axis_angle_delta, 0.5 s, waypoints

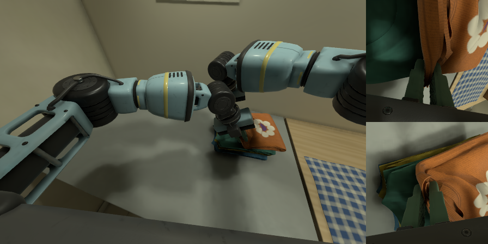R 596 -163 894, -7 -40 -91, -8 -91 41, 8. L 474 -182 890, -3 -59 -81, -7 -81 59, 9. Base. Head 6 49. Camera 207 8 1262, 66 7 -75, 10 -99 0

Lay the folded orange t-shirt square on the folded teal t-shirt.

right position: 0.1 0.8 -0.8; rotation: 0.96 -0.28 -0.01 1.3; gripper: 0.7
left position: 0.0 0.7 -0.5; rotation: 1.00 0.09 0.02 1.3; gripper: 0.6
base: 0.0 0.0 0.0
